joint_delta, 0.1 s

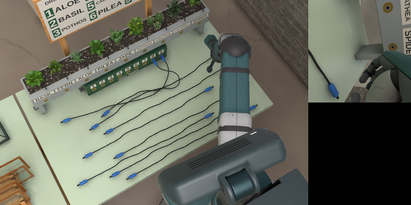R joints 33 74 82 -22 -49, 604 -378 69, 0 -55 -84, 100 7 -4, 13, tips 18 27 107, 17 67 108, 7 43 74. Torso joints 781. Base. Camera -135 363 1684, 36 -20 -91, -50 -87 -1

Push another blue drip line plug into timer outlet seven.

R509548454475533501t500499500i500501500m500500499 B500500500
